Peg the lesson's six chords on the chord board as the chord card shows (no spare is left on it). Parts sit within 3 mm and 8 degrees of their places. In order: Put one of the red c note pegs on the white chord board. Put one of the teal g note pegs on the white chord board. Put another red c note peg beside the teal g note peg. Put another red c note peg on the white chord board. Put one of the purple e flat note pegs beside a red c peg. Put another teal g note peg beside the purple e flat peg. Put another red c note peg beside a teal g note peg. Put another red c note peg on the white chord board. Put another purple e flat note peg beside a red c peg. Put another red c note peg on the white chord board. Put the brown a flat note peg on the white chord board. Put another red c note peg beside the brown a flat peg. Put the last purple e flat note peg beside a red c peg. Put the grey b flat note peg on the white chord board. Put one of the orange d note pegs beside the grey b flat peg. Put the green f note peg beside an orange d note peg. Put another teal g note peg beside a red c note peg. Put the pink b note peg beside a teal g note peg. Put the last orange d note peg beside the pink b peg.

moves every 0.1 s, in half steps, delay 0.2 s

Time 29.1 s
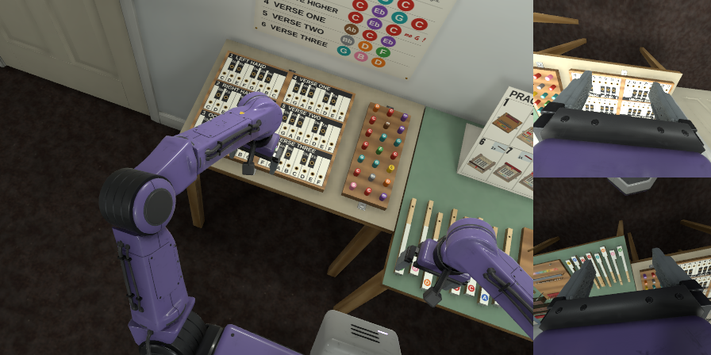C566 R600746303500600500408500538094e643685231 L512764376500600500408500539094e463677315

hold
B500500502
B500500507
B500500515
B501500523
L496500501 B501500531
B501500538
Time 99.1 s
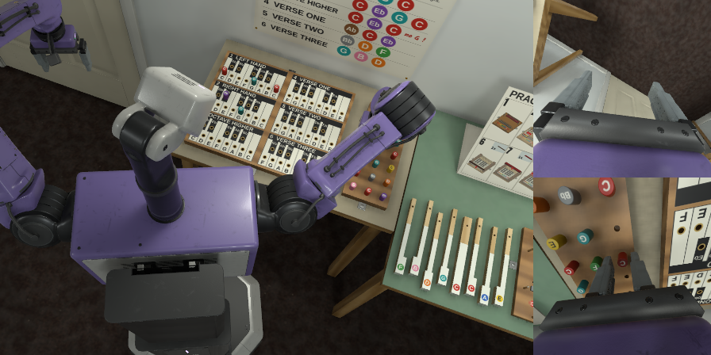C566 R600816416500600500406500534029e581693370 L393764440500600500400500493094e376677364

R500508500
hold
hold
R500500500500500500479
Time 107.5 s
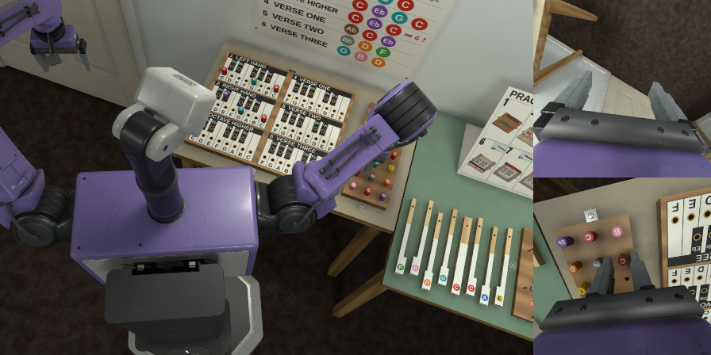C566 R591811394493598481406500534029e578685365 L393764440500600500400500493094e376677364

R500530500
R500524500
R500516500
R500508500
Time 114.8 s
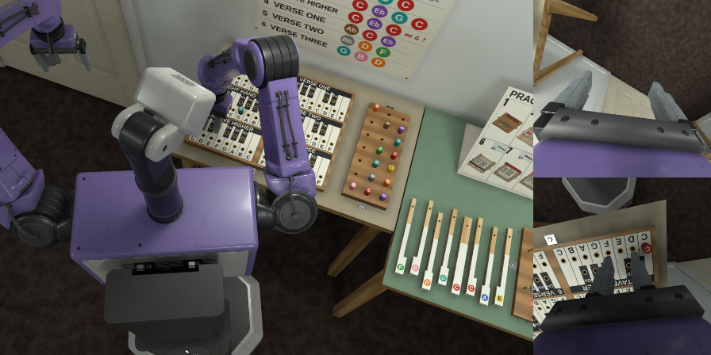C566 R489808422492598481406499534029e520686391 L393764440500600500400500493094e376677364

R634500469
R634500464
R633500463
R633500463
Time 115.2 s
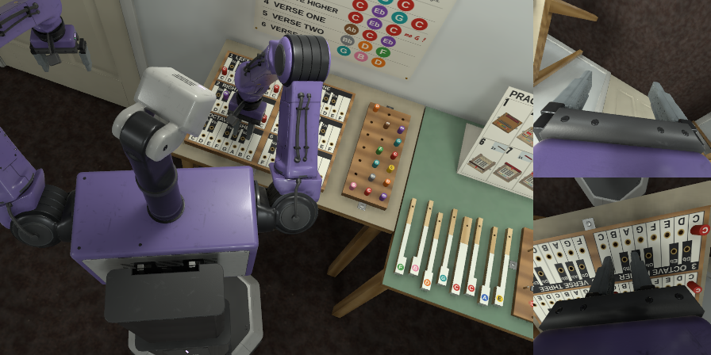C566 R512808417492598481406499534029e534682388 L393764440500600500400500493094e376677364

R632500461e578488469
R632500458e577490468
R632500454e575492462
R632500451e568494459
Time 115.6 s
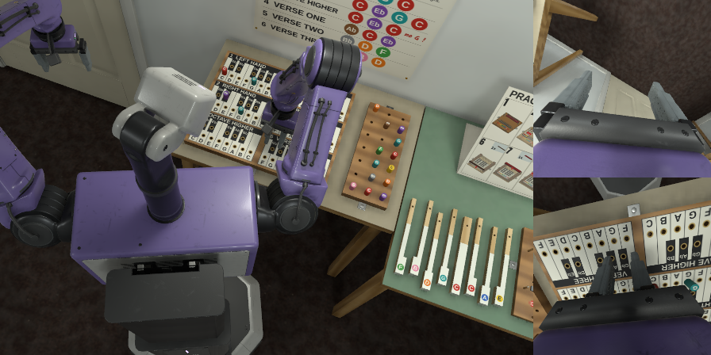C566 R538808409492598481406499534029e548679383 L393764440500600500400500493094e376677364

R631502449e565496456
R629500446e561498454
R628500444e560500452
R627500443e556502450
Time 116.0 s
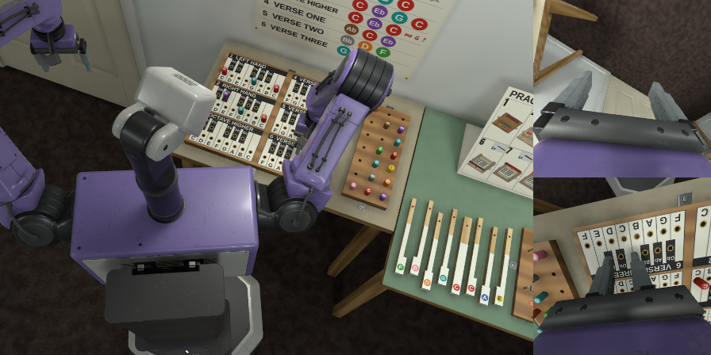C566 R557808402492598481406499534029e560679375 L393764440500600500400500493094e376677364

R627500443e553504449
R627500438
R626500436e534506464
R623500433e520504480
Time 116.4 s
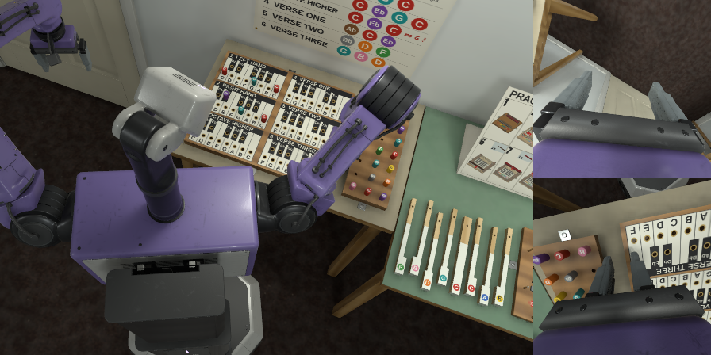C566 R578808392492598481406499534029e570679366 L393764440500600500400500493094e376677364

R621500432e511506495
R611500436e511510502
R601504443e513514506
R573512458e513518513
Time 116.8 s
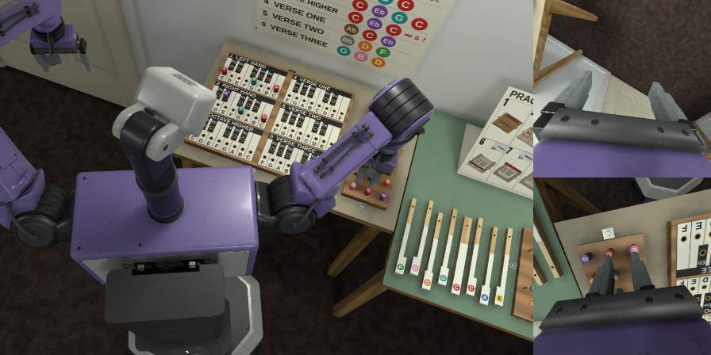C566 R599808380492598481406499534029e574681363 L393764440500600500400500493094e376677364

R547518473e513520513
R522516486
hold
R502502499
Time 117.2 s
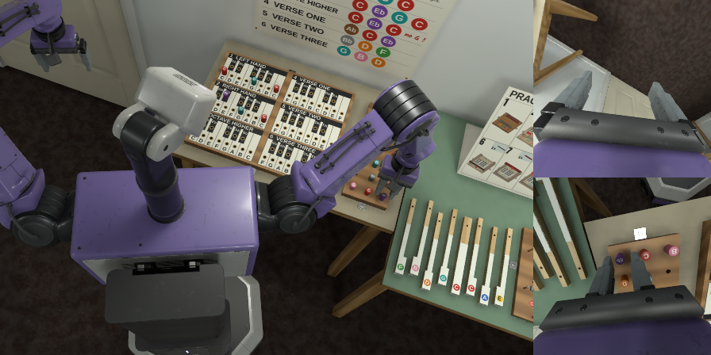C566 R609811374492598480406499534029e577684364 L393764440500600500400500493094e376677364

hold
hold
R500510500
R500520500
R500530500
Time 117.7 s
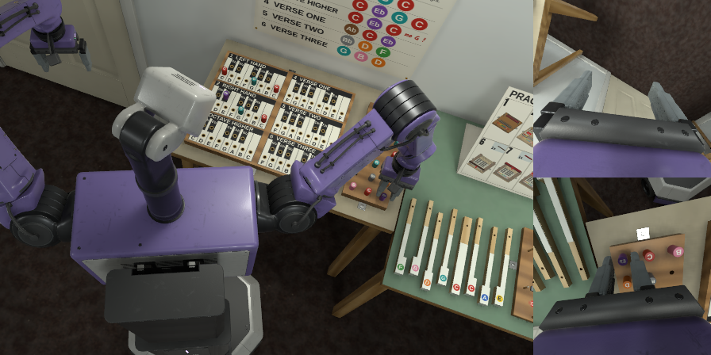C566 R609811374493598480406500534029e577684365 L393764440500600500400500493094e376677364

R501530502
R500524500
R500516500
R500508500
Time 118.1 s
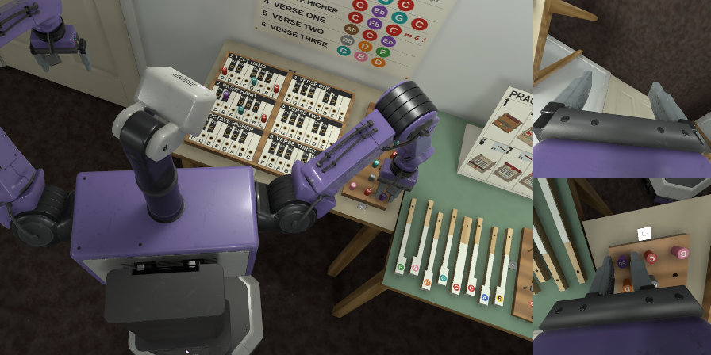C566 R609816374492598480406500534029e579688366 L393764440500600500400500493094e376677364

hold
hold
R500500500500500500479
hold
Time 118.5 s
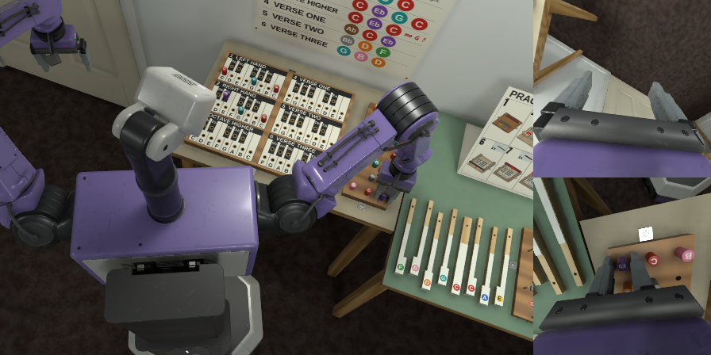C566 R609817374493598480406500534029e580689367 L393764440500600500400500493094e376677364

hold
hold
hold
hold
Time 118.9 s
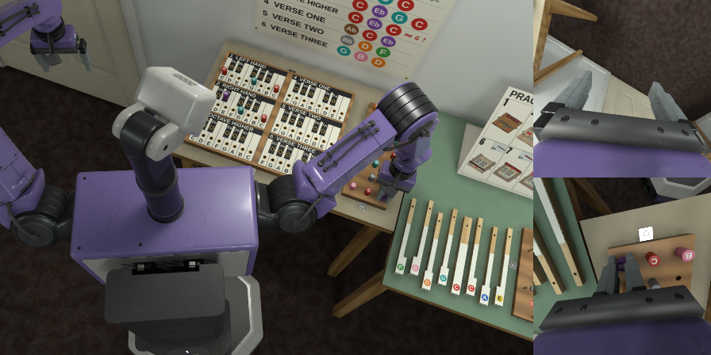C566 R609817374493598480406500534015e580689367 L393764440500600500400500493094e376677364

R500486500
R498468501
R490442506
R475428513e449448495
R444436531e432450513
R415456549e427460527
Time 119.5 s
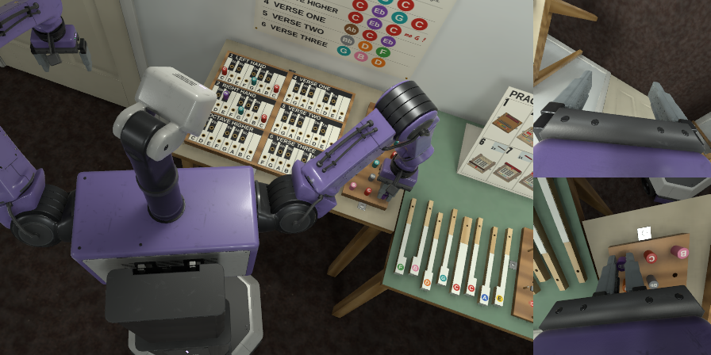C566 R608811375493598481406500534015e575683365 L393764440500600500400500493094e376677364

R394480561
R386494566
R383500565
R382502564
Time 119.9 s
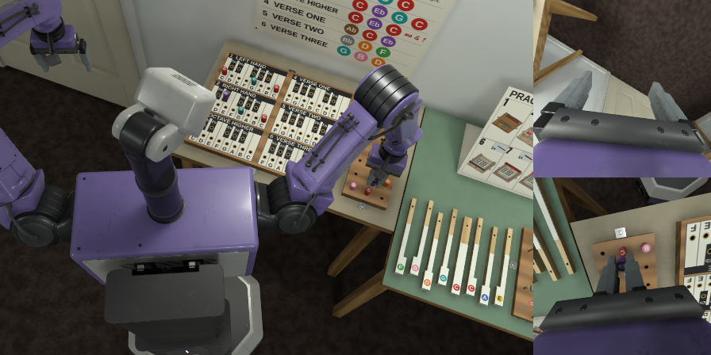C566 R594804383493598480406501534015e562677370 L393764440500600500400500493094e376677364

R381500562
R380500560
R377500560
R377502560
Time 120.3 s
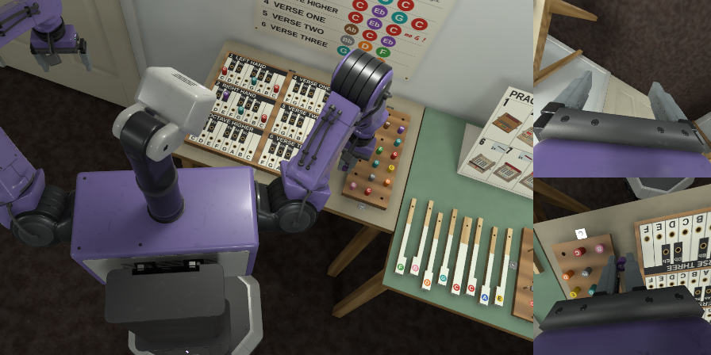C566 R574804394493598480406501534015e551675376 L393764440500600500400500493094e376677364

R376502558
R376500555
R376500555
R375500554
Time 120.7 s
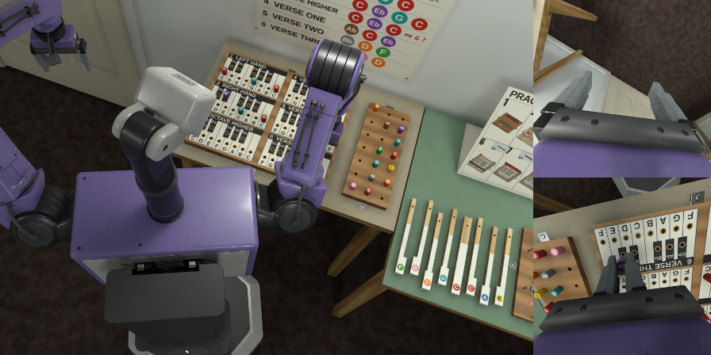C566 R553804404494598480406501534015e539675381 L393764440500600500400500493094e376677364

R375500554e443512518
R374500552e443514515
R373500550e440516514
R372500549e438520514
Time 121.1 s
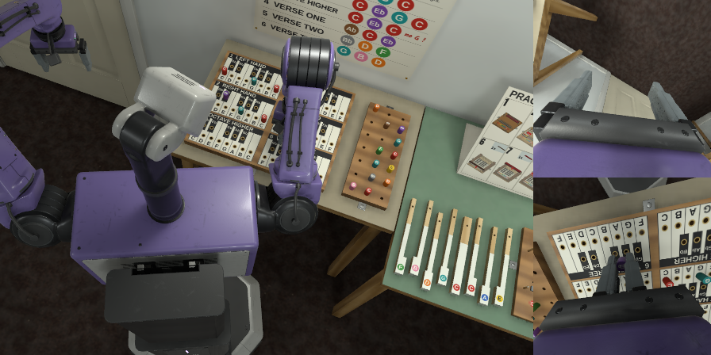C566 R532804413494598480406501534015e528677384 L393764440500600500400500493094e376677364

R372500549
R371500547
R370500545
R373504543e449532513
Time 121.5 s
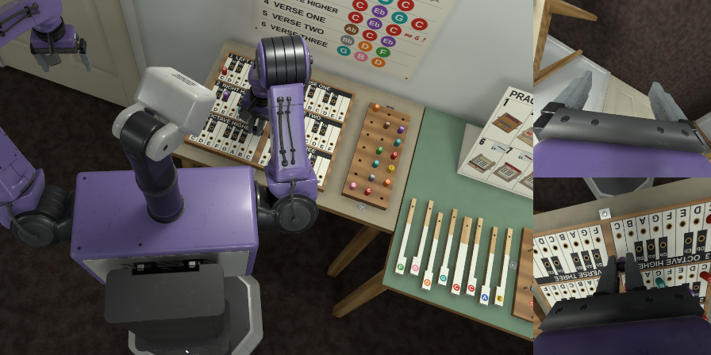C566 R508804422494598480406501534015e516681386 L393764440500600500400500493094e376677364

R388518536e467540526
R407532529e487546535
R440540522e502544537
R470540512e505536530
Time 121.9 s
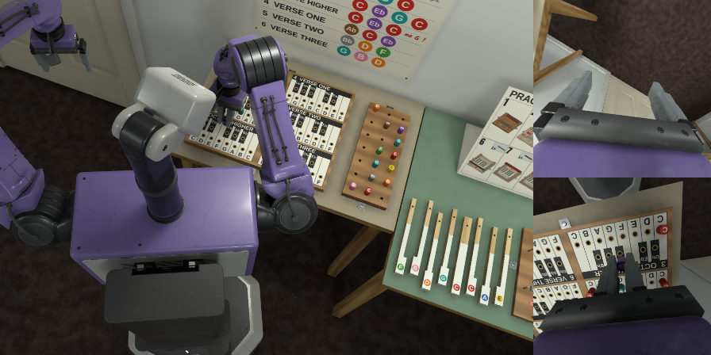C566 R490806427494598480406501534015e509687390 L393764440500600500400500493094e376677364

R492528505e505522518
R498514501e503510508
Re501502502
hold
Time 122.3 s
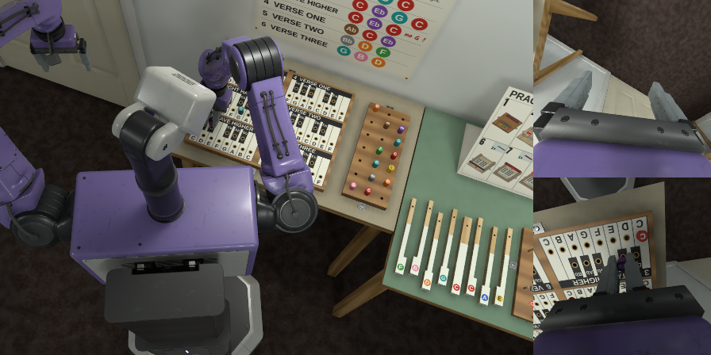C566 R484812429493598480406500534015e510692393 L393764440500600500400500493094e376677364

hold
hold
R500504500
R500508500
R500510500
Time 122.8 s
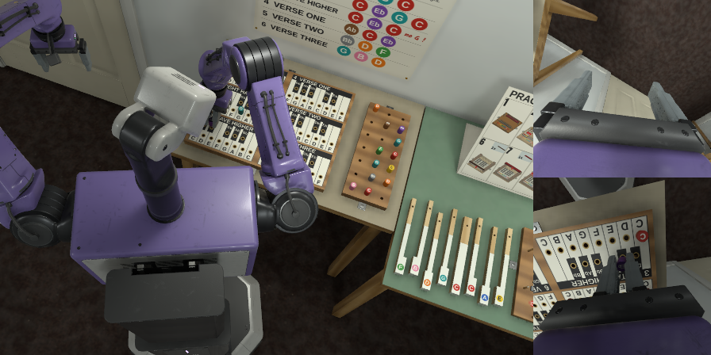C566 R484812429493598480406500534015e510692394 L393764440500600500400500493094e376677364

R500512500
R500512500
R502512499
R502512499
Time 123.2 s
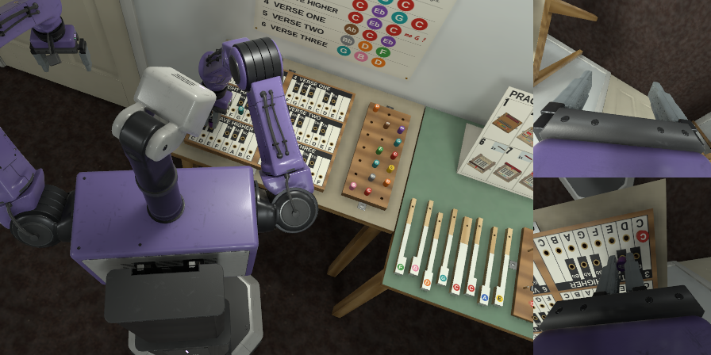C566 R484814429493598480406500534015e509694394 L393764440500600500400500493094e376677364

R501516502
R501514502
R501510502
R501506502
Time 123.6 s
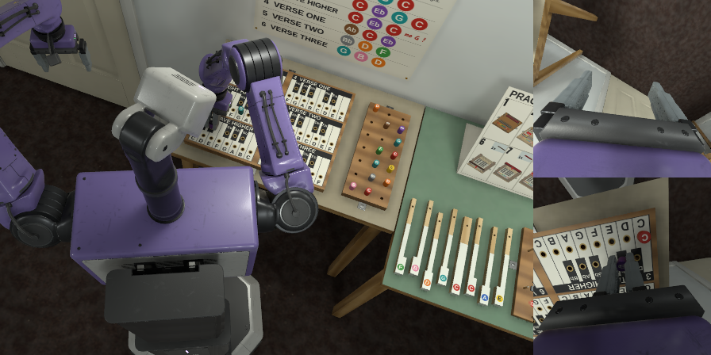C566 R484816429493598480406500534015e509695395 L393764440500600500400500493094e376677364

hold
hold
hold
R500500500502500499514
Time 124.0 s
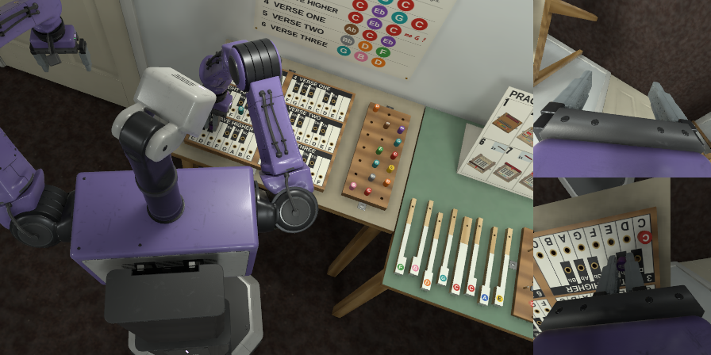C566 R484817429493598480406500534015e509696396 L393764440500600500400500493094e376677364

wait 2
R500500500
R500492500
R500478500
R512460497
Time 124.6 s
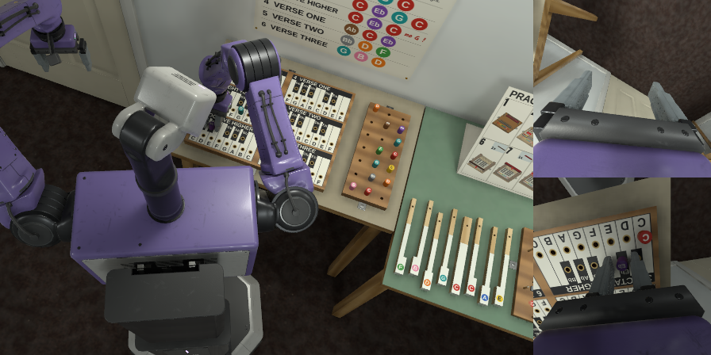C566 R484817429493598481406500534029e509695395 L393764440500600500400500493094e376677364

R534448490
R566452481
R599468470
R621486463
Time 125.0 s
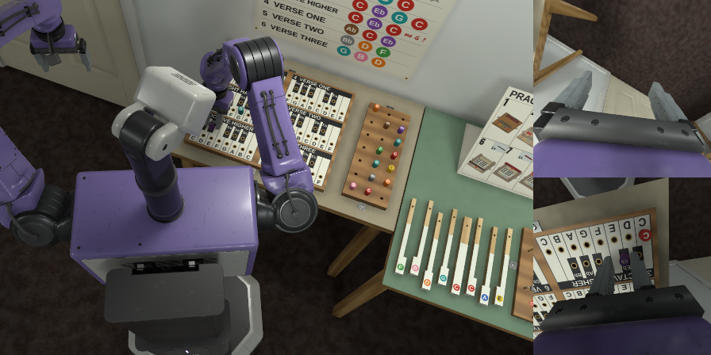C566 R489810428493598481406500534029e512689392 L393764440500600500400500493094e376677364

R631496459
R632500458
R632500454
R632500451
